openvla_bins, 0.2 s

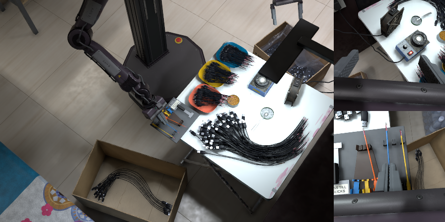R -12 50 1932, 48 67 56, -64 71 -30, 1. L 553 -419 1856, 19 92 34, -98 21 -3, 110. Base. Camera 1794, -7 -44 -89

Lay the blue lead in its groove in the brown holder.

146 109 135 129 133 139 0 128 128 128 128 128 128 255 128 128 128
